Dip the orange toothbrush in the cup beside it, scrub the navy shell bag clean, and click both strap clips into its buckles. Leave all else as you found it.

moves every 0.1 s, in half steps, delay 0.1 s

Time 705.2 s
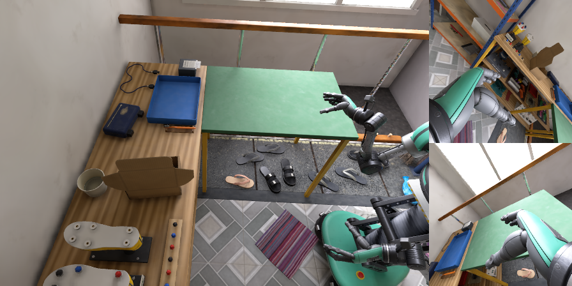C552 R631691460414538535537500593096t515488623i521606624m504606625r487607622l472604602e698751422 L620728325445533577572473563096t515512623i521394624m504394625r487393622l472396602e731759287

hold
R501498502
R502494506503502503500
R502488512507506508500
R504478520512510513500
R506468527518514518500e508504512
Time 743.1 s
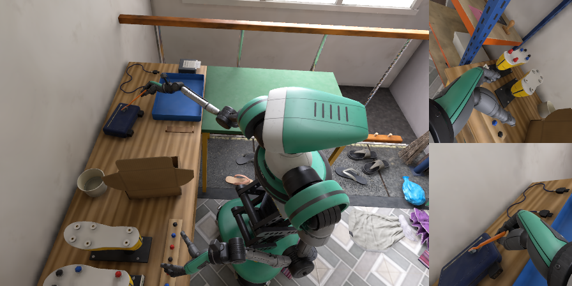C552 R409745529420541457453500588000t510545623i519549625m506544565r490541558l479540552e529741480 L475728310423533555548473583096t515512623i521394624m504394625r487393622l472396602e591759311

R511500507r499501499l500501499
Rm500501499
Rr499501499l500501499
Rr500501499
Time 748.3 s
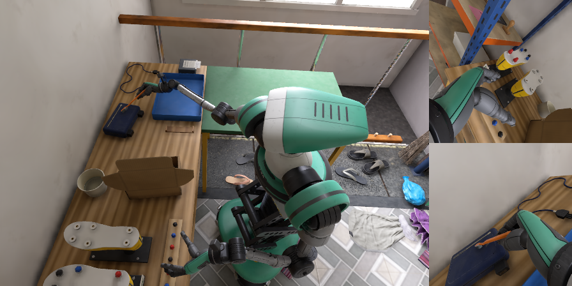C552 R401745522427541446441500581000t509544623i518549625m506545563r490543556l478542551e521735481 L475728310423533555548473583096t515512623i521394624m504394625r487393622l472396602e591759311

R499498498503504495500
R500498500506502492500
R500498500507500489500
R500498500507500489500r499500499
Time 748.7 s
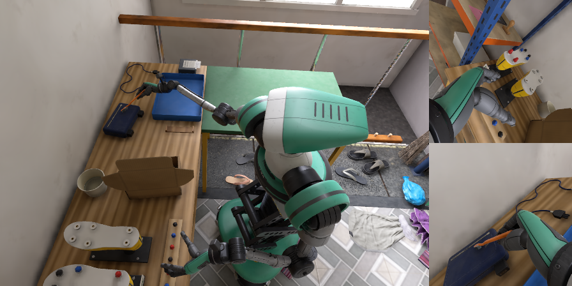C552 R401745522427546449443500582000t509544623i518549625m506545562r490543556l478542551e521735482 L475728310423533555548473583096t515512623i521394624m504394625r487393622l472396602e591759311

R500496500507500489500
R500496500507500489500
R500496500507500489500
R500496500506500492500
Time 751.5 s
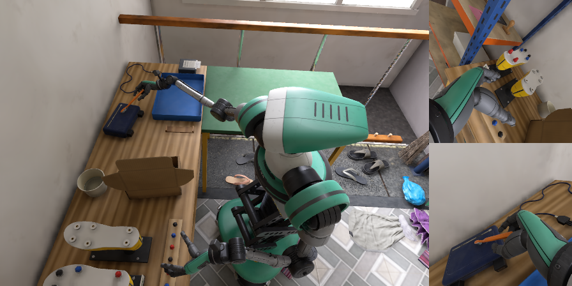C552 R401743521435549442434500575017t515524624i515570626m507543574r490541566l479539560e519731483 L475728310423533555548473583096t515512623i521394624m504394625r487393622l472396602e591759311

R497494497493500511500
R497494497492500509500
hold
hold
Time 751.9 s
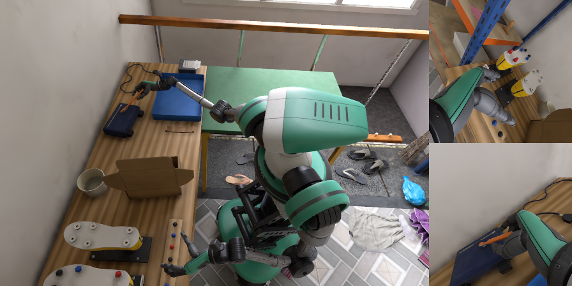C552 R400742520432541440434500575017t515524624i515570626m507543574r490541566l479539560e518732482 L475728310423533555548473583096t515512623i521394624m504394625r487393622l472396602e591759311

hold
R499498496500496500500
R498496494501490502500t500503500i500496500
Rt500505500i500493500
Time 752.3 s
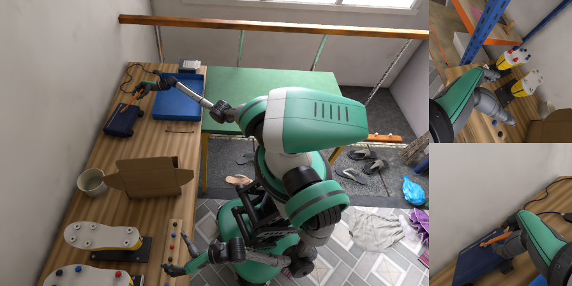C552 R400742519433541438432500574017t515524624i515570626m507543574r490541566l479539560e517731482 L475728310423533555548473583096t515512623i521394624m504394625r487393622l472396602e591759311

R499498498t500505500
R500498500t500505500i500493500
R500498500t500504500i501493500
Rt500504500i501493500
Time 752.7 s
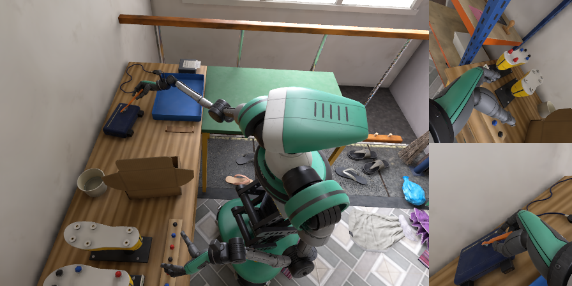C552 R400741519434541437431499572007t515530624i515562626m507543574r490541566l479539560e516730482 L475728310423533555548473583096t515512623i521394624m504394625r487393622l472396602e591759311

Rt500504500i501493500
Rt500505500i501493499
Rt500502499i501495498
Rt500508497i501492496m500500498r500500498l500500499
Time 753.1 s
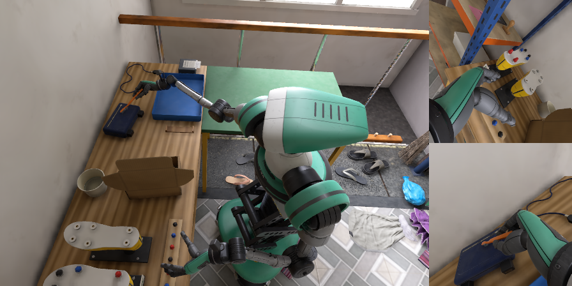C552 R400741519434541437431499572002t515532625i516556626m507543574r490541566l479539560e516730482 L475728310423533555548473583096t515512623i521394624m504394625r487393622l472396602e591759311

Rt501513495i502488495m500500497r500500497l500500497
Rt502514495i502488495m500500497l501500497
Rt502513496m500500497r500500497
Ri502487495m500500497r500500497l501501498
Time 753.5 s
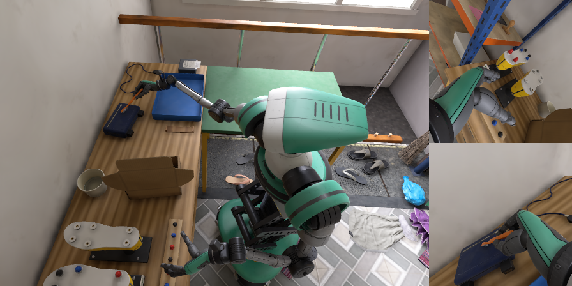C552 R400741519434541437431499572000t515534624i517555625m507543571r490540563l479539557e516731482 L475728310423533555548473583096t515512623i521394624m504394625r487393622l472396602e591759311

Rm500500497l500500498
Rm500500497r500500497l500500498
Rm500500497l500500498
hold
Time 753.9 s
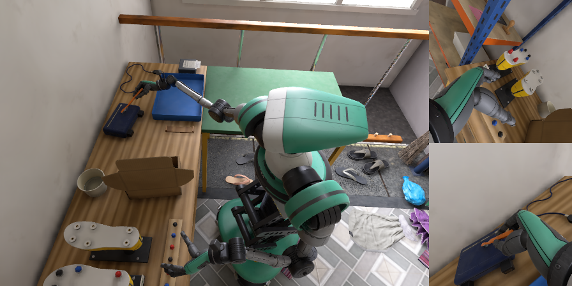C552 R400741519434541437431499572001t515534624i517555625m507544568r490540560l479540554e516731482 L475728310423533555548473583096t515512623i521394624m504394625r487393622l472396602e591759311

Rm500500497r500501497l500501498
R502500501
R508502506
R514506512m500501498r500501499l500501499
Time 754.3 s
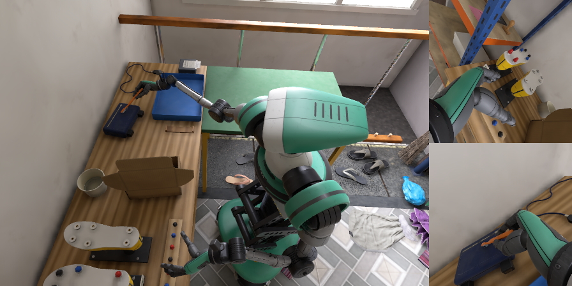C552 R400741519434541437431499572001t515534624i517555625m507544565r490541557l478541552e517731482 L475728310423533555548473583096t515512623i521394624m504394625r487393622l472396602e591759311

R517506516499498498500
R515506514
R509504508500500500500t502512496r500501499
R503502503
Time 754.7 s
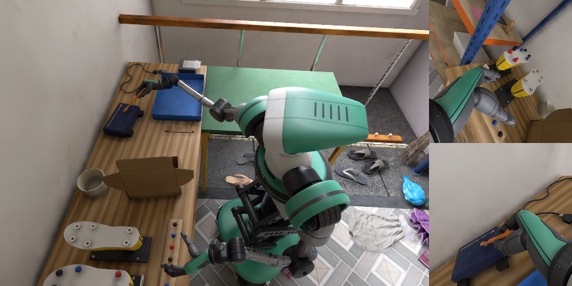C552 R403743522435541436430500572001t516534624i517555625m507545563r490542557l478542551e518731483 L475728310423533555548473583096t515512623i521394624m504394625r487393622l472396602e591759311

hold
hold
R517502514
R531504528499500498500
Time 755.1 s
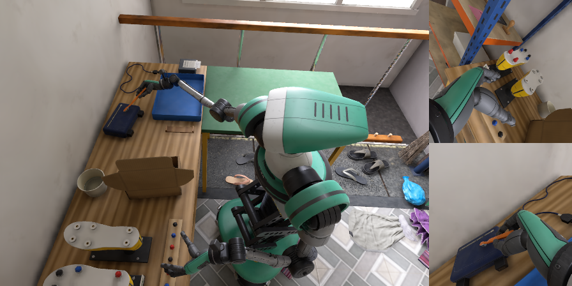C552 R404743523434540436430500572001t516534624i517555625m507545563r490543556l478542551e519731483 L475728310423533555548472583096t515512623i521394624m504394625r487393622l472396602e591759311

R538502535
R530500529
R504500505t501510497i501489496
R476500482t500508498i500491497
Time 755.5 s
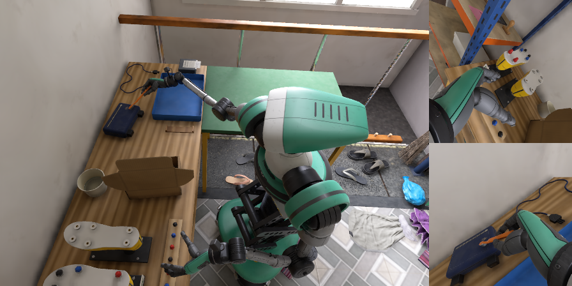C552 R410743529434540436431501572001t517534624i517555625m507545563r490543556l478542551e521730485 L475728310423533555548473583096t515512623i521394624m504394625r487393622l472396602e591759311

R462502470
R464502471
R490502495
R517502522
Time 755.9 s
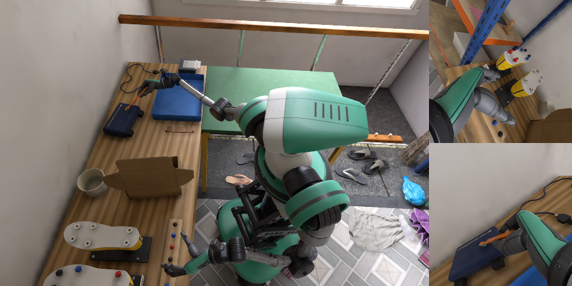C552 R404743524435540436430501572002t517533624i516555625m507545563r490543556l478542551e517730484 L475728310423533555548472583096t515512623i521394624m504394625r487393622l472396602e591759311

R530500537
R529498533
R503498510
R476500484
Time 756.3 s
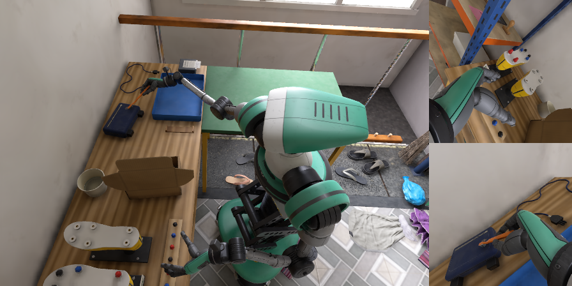C552 R409743530434540436431501572002t517533624i516555625m507545563r490543556l478542551e519728486 L475728310423533555548473583096t515512623i521394624m504394625r487393622l472396602e591759311

R462500470t499510497
R467502472
R491502497
R518502524
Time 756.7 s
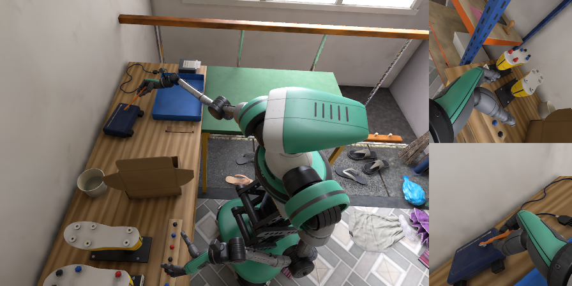C552 R402743525435540436430501572001t517533624i516555625m507545563r490543556l478542551e515727484 L475728310423533555548472583096t515512623i521394624m504394625r487393622l472396602e591759311

R533500540
R530498537
R505498511t498509497
R476500484
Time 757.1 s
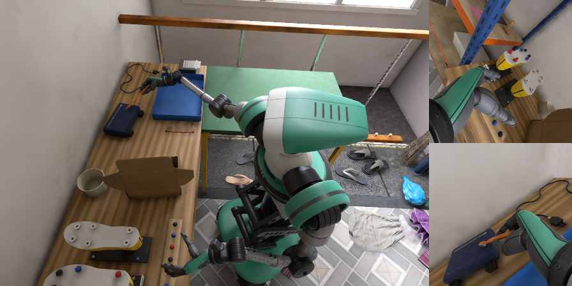C552 R408743532434540436431501572001t517533624i516555625m507545563r490543556l478542551e517725486 L475728310423533555548473583096t515512623i521394624m504394625r487393622l472396602e591759311

R462502470
R464502471
R491502497t499511497i502489496
R518500524t499512497i502488496
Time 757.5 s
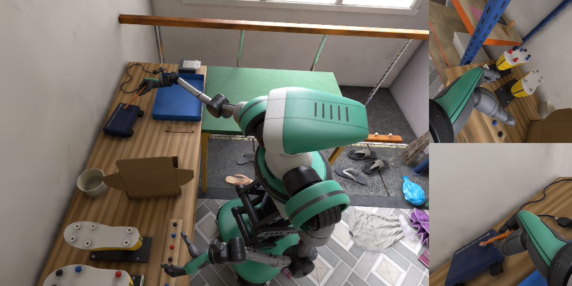C552 R401743527435540436430501572001t516533624i516555625m507545563r490543556l478542551e513724485 L475728310423533555548472583096t515512623i521394624m504394625r487393622l472396602e591759311

R532500538t499511497i502489496
R529500535t499509497i502491497
R503498511
R477498486i501491497
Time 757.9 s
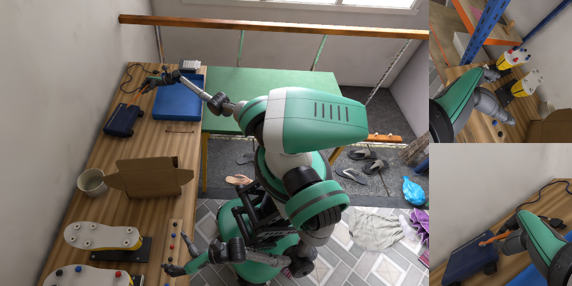C552 R407743533434540436431501572002t516533624i517555626m506545563r490543556l478542551e514722487 L475728310423533555548473583096t515512623i521394624m504394625r487393622l472396602e591759311

R464500469
R466502471
R491502497
R518502526t499509498
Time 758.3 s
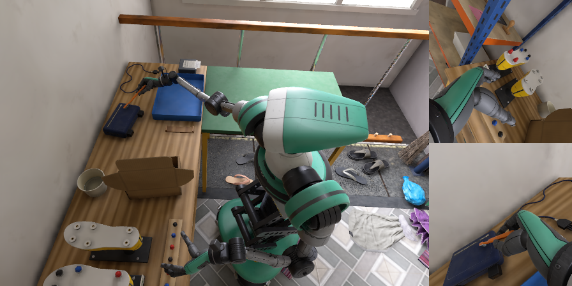C552 R401743529435540436430501572002t516533624i516555626m506545563r490543556l478542551e511720485 L475728310423533555548472583096t515512623i521394624m504394625r487393622l472396602e591759311

R533500540
R532498536
R506498513
R479500487
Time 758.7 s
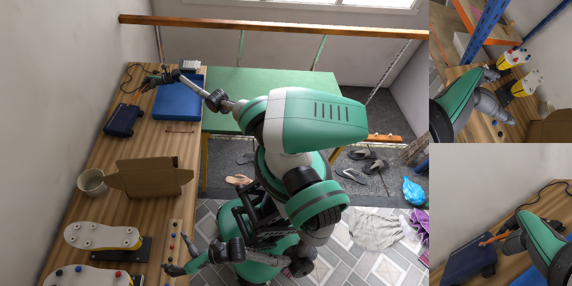C552 R406743535434540436431501572002t516533624i516555626m506545563r490543556l478542551e512717488 L475728310423533555548473583096t515512623i521394624m504394625r487393622l472396602e591759311

R465500473
R464502471
R478502482
hold
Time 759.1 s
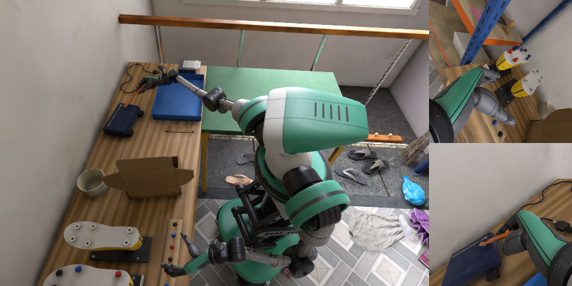C552 R400743530434540436430501572002t516533624i516555626m506545563r490543556l478542551e508715486 L475728310423533555548473583096t515512623i521394624m504394625r487393622l472396602e591759311

hold
R498480501t499512496i502489496
R498456499502498501500t499511497i501490497
R505444494513496509500t499509497i501491497
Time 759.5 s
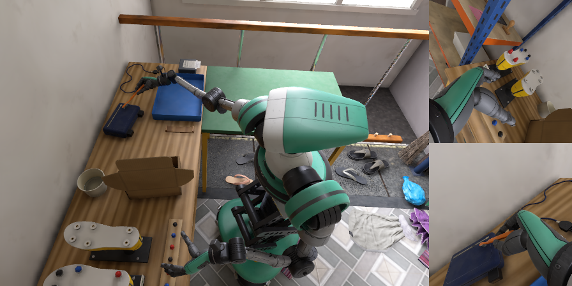C552 R399741530435541436430501572001t515534624i517555626m507545563r490543556l478542551e509716486 L475728310423533555548473583096t515512623i521394624m504394625r487393622l472396602e591759311

R514446490522492516500t501509498
R521464485530486524500t502509497i502489496
R524482484536484529500t503511497i502488496
R526494484538484530500t503512496i502488495
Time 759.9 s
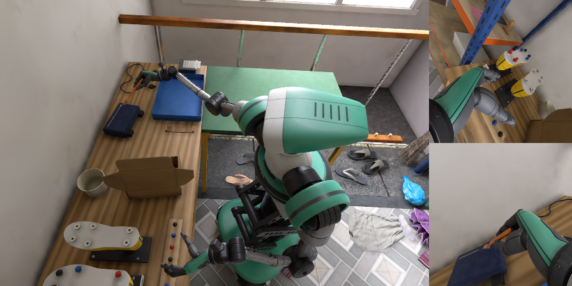C552 R402732528434543439427479565001t514533624i516555626m507545563r490543556l478542551e514725485 L475728310423533555548473583096t515512623i521394624m504394625r487393622l472396602e591759311

R526496484538482530500t502513496i502487495
R524494482536482531500t502513496
R522494483533484528500
R517496487525488522500
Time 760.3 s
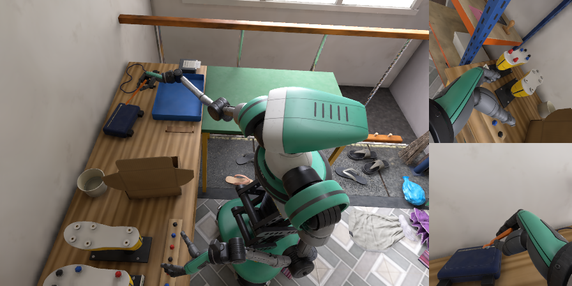C552 R407731524431545444429447545001t514534624i516555626m507545563r490543556l478542551e516730482 L475728310423533555548473583096t515512623i521394624m504394625r487393622l472396602e591759311

R510498493517492514500
R505498496509496508500
hold
hold
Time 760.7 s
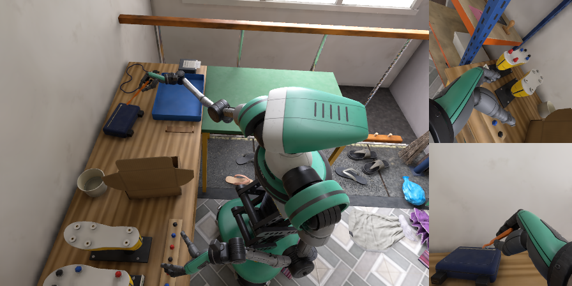C552 R409730523429545445432436536001t514534624i516555626m507545563r490543556l478542551e516730482 L475728310423533555548473583096t515512623i521394624m504394625r487393622l472396602e591759311

hold
R510496493511496501500e514508504
R521492485524494503500e524518503
R531488478535490504500
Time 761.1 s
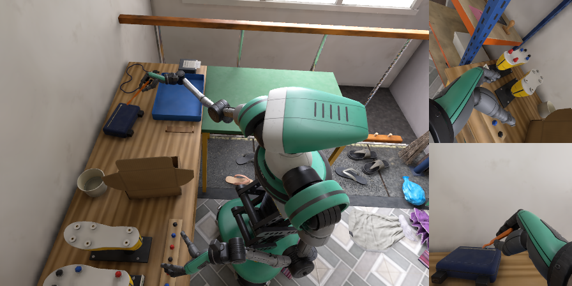C552 R411730522430547447432434531001t514534624i516555626m507545563r490543556l478542551e518732482 L475728310423533555548472583096t515512623i521394624m504394625r487393622l472396602e591759311

R539486471542488506500
R544488466546484507500
R546486465548482506500
R548488465548480506500
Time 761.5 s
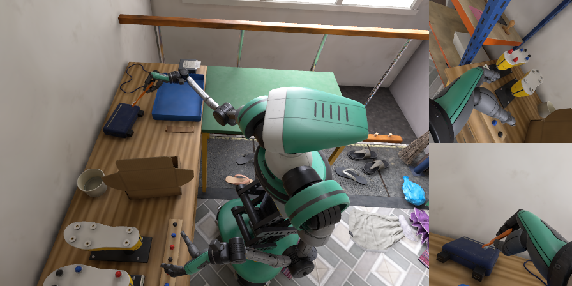C552 R419728516432560458433425502001t514534624i516555626m507545563r490543556l478542551e526738482 L475728310423533555548473583096t515512623i521394624m504394625r487393622l472396602e591759311

R548490465546478507500
R550492464543476506500t503513496i502488495
R552494464543474506500
R552498464544472508500
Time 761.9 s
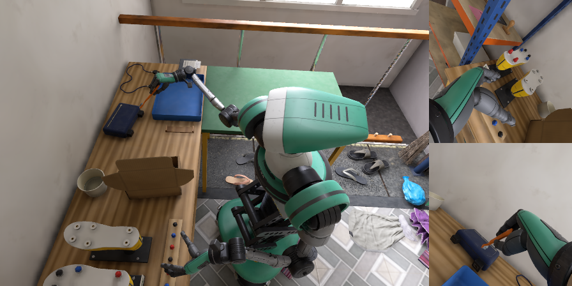C552 R431726508435570471441429462001t515534624i516555625m507545563r490543556l478542551e533740483 L475728310423533555548473583096t515512623i521394624m504394625r487393622l472396602e591759311

R552500464545472510500
R554504463543472510500
R553508461541470511500
R554512463541470511500
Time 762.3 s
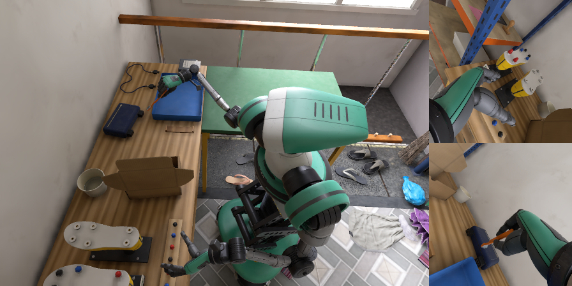C552 R441727501434573481454441434001t515534624i516555625m507545563r490543556l478542551e540743483 L475728310423533555548473583096t515512623i521394624m504394625r487393622l472396602e591759311

R554514463541470513500
R556518462540472515500
R556520462540472515500
R554522463542472515500
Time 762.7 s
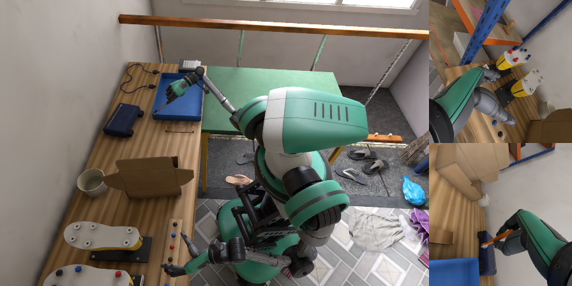C552 R452731494430570490475461411001t515534624i516555625m507545563r490543556l478542551e548747480 L475728310423533555548473583096t515512623i521394624m504394625r487393622l472396602e591759311

R552524464542474515500
R550528466540476515500
R547534467538478514500
R533546478528484508500
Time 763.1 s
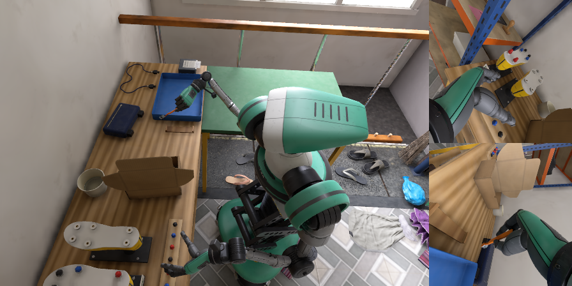C552 R463736486423564498495490401001t515534624i516555625m507545563r490543556l478542551e559750476 L475728310423533555548473583096t515512623i521394624m504394625r487393622l472396602e591759311

R519556488516492504500
R507554496
R502542499
R500524500
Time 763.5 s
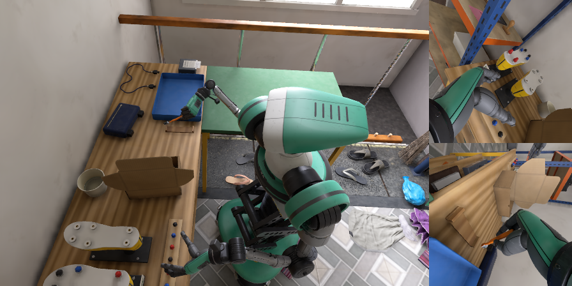C552 R467748484421562500500500400001t515534624i516555625m507545563r490543556l478542551e564752471 L475728310423533555548473583096t515512623i521394624m504394625r487393622l472396602e591759311

hold
hold
hold
R500510500500494500500
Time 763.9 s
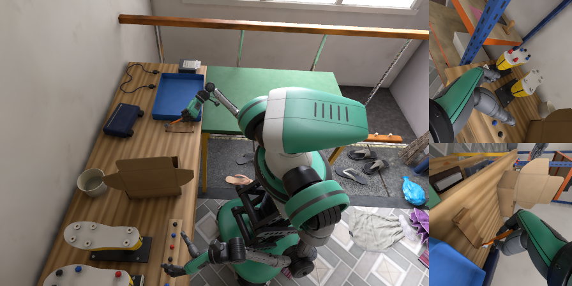C552 R467749484421562500500500400001t515534624i516555625m507545563r490543556l478542551e565753470 L475728310423533555548473583096t515512623i521394624m504394625r487393622l472396602e591759311

R500522500499490498500
R504528501500492494500
R509530502501496489500
R513530500502498485500
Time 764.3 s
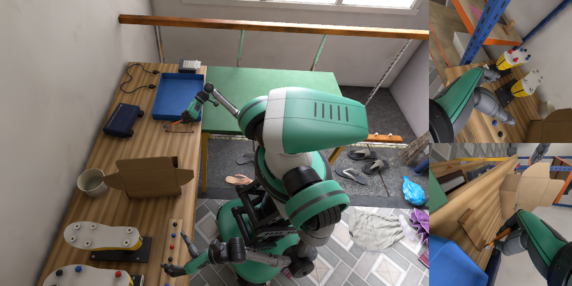C552 R467753484423564496505500400001t515534624i516555625m507545563r490543556l478542551e565752471 L475728310423533555548473583096t515512623i521394624m504394625r487393622l472396602e591759311

R512530498502500485500
R510530499500500485500
R508532500500500485500
R504528501502500485500
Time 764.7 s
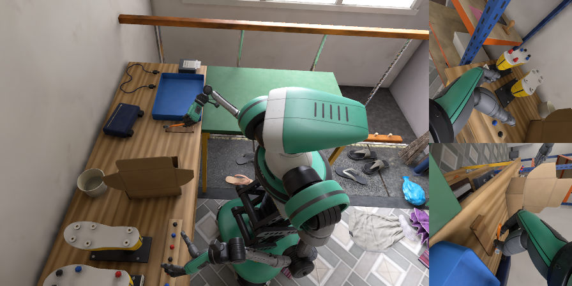C552 R470760484431572496505500400001t516534624i516555625m507545563r490543556l478542551e566751472 L475728310423533555548473583096t515512623i521394624m504394625r487393622l472396602e591759311

R504524501500500487500t502510497i502491497
R502514499t500503499i500497499
Rt500499500i500501500
Rt500499500i500501500
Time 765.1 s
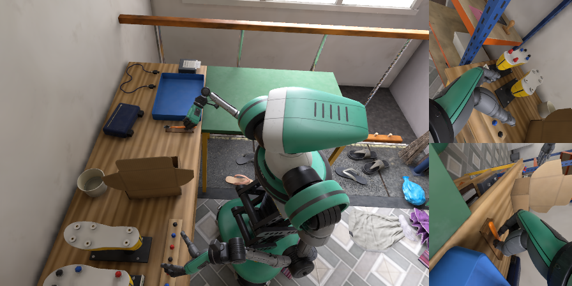C552 R470765484436577496505500400002t516533624i516556626m507545563r490543556l478542551e566751473 L475728310423533555548473583096t515512623i521394624m504394625r487393622l472396602e591759311

Rt500498500i500502500
Rt500498500i500502500
Rt500494500i499507500m500500502r500499501l500499501
Rt500494500i499509500r500497503l500498504
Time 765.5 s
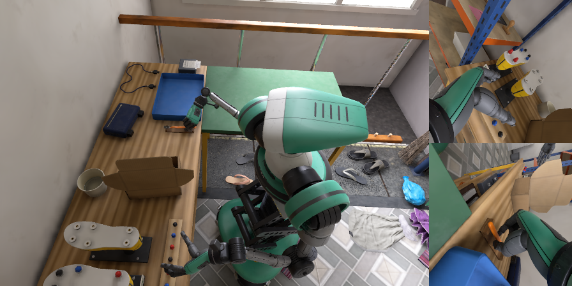C552 R470765484436577496505500400006t515530624i516558626m507545563r490543556l478542551e566751473 L475728310423533555548473583096t515512623i521394624m504394625r487393622l472396602e591759311

Rt500496500i499508500m500499507r500498506l500499503
Rt500499500m500499504l501498503
Rm500498505r500500503l501499504
Rm500499504r500500502
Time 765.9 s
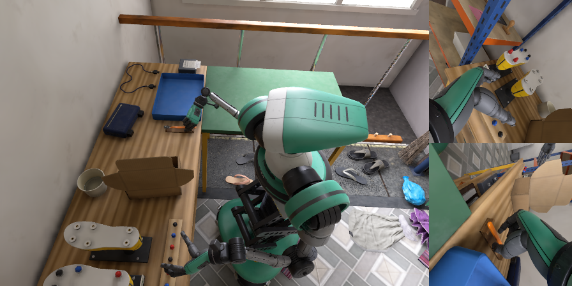C552 R470765484436577496505500400014t515526624i515567626m507543569r490540562l478539556e566751473 L475728310423533555548473583096t515512623i521394624m504394625r487393622l472396602e591759311

Rr500500502l500501503
Rr500500502l500500502
Rm499501502r500500502
Rr500500502
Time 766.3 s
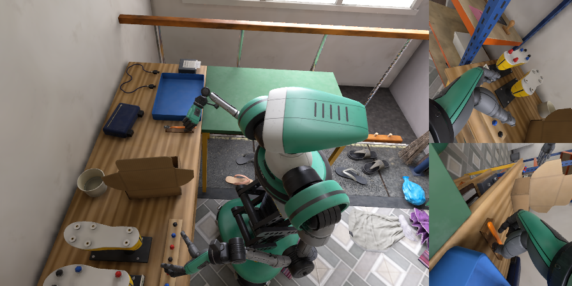C552 R470765484436577496505500400014t515526624i515567626m507542572r490540564l478539559e566751473 L475728310423533555548473583096t515512623i521394624m504394625r487393622l472396602e591759311

hold
R502496499t500498500i500502500m500501501
R504476501t500492500i500508500
R506450500m500500501
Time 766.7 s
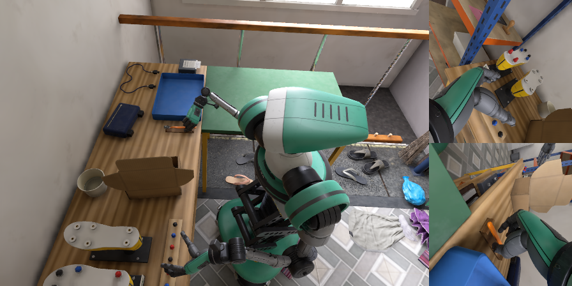C552 R471764484436577496505500400016t515525624i515569626m506543574r490540566l478539559e566750474 L475728310423533555548473583096t515512623i521394624m504394625r487393622l472396602e591759311

R511428501
R513416500t500499500i500500499e506470540
R506406498499504496500t500496500i500504500e499462551
R494408495495510491500t500496500
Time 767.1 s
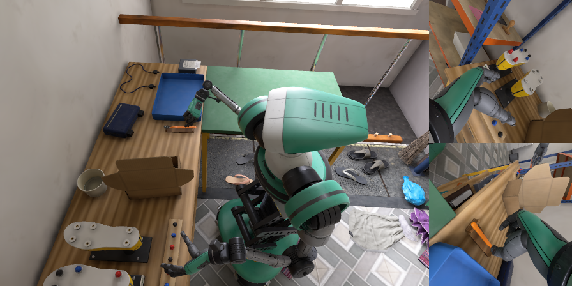C552 R473748484436577497505500400025t515518624i515575625m506543574r490540566l478539559e566745481 L475728310423533555548473583096t515512623i521394624m504394625r487393622l472396602e591759311

R464442492487524485500
R436480490479536479500
R429500488477542480500
R436504490476546484500
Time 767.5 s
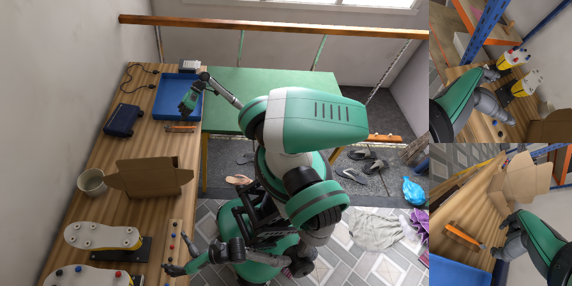C552 R463739482447585500481488403031t515515624i515579626m506543574r490540566l478539559e557742486 L475728310423533555548472584096t515512623i521394624m504394625r487393622l472396602e591759311

R445506490478548488500
R447504491476550490500
R449504490477550492500
R452504492479550494500
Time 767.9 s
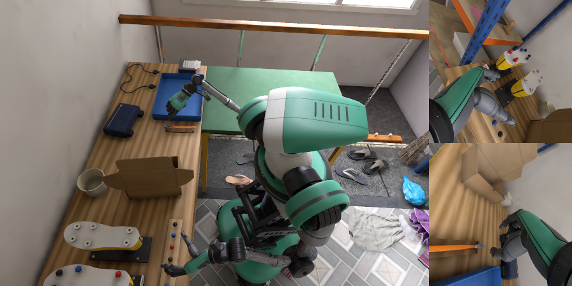C552 R453739480455589502451476416031t515515624i515579626m506543574r490540566l478539559e553743484 L475728310423533555548473584096t515512623i521394624m504394625r487393622l472396602e591759311

R454504493479550494500
R456504492480552496500
R458506492480552498500
R460506491480552498500
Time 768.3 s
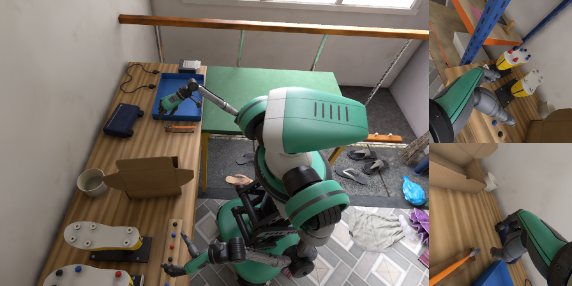C552 R443740479460592503423469444031t515515624i515579626m506543574r490540566l478539559e550746481 L475728310423533555548473584096t515512623i521394624m504394625r487393622l472396602e591759311

R460504491481552499500
R462502491481552499500
R462502493481550499500
R462504493481550499500
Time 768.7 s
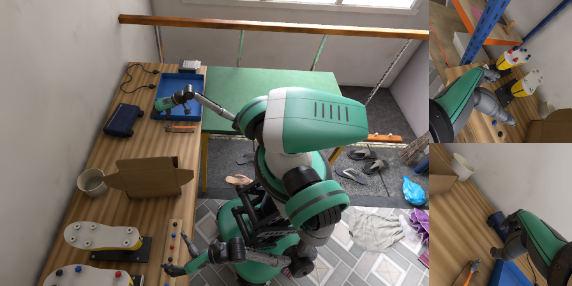C552 R435741477463593504408464482031t515515624i515579626m506543574r490540566l478539559e545749476 L475728310423533555548473584096t515512623i521394624m504394625r487393622l472396602e591759311

R465504494482552501500
R467504493484552501500
R466502491484552501500
R466502491484552501500
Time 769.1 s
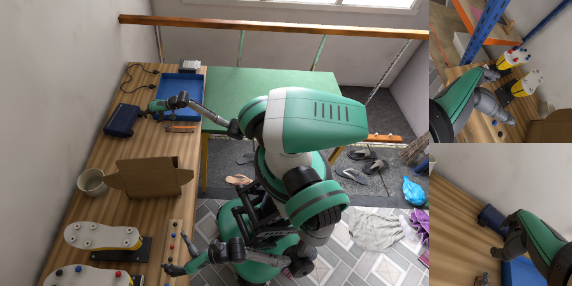C552 R427742476465593504409464521031t515515624i515579626m506543574r490540566l478539559e536752467 L475728310423533555548473584096t515512623i521394624m504394625r487393622l472396602e591759311

R467502493484552501500
R467502495482552501500
R469502495482552503500
R469502493484552503500
